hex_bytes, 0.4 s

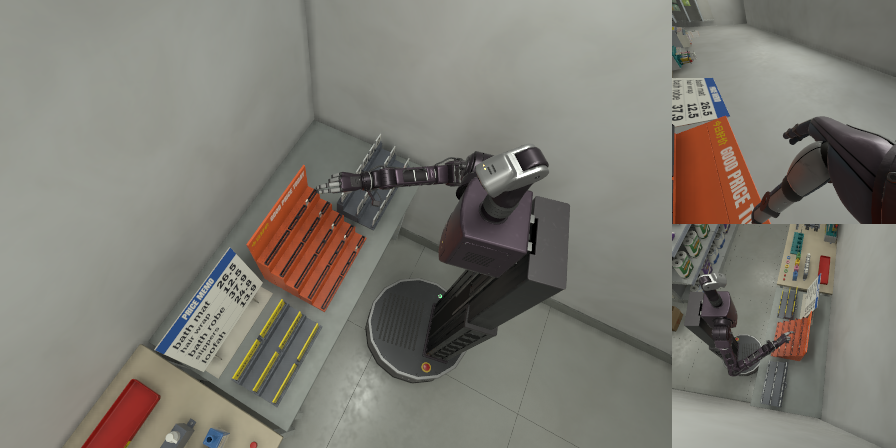R -37 1090 668, -88 48 8, -46 -78 -41, 81, tips 13 -11 103, 20 89 104, 5 90 105, -9 34 56, -18 32 50. Base. Camera 1483, -1 90 45, 100 1 0

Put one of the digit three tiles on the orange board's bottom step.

6DC0A3760CC38BBBC8000800800800800800800800800800800800800800800800800800800
